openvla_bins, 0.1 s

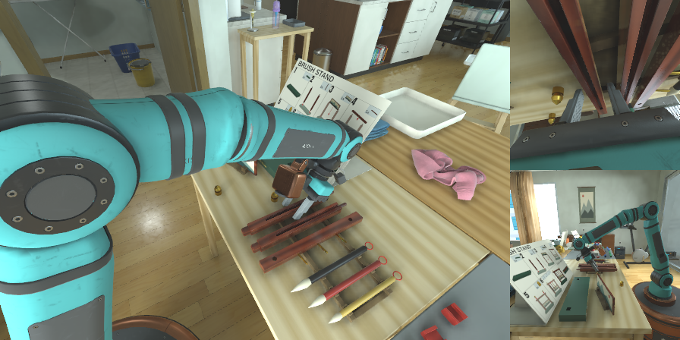R 105 108 681, -47 80 38, 47 59 -66, 44. Camera 571, -1 -74 -67

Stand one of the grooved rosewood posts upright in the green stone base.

128 128 128 128 128 128 102
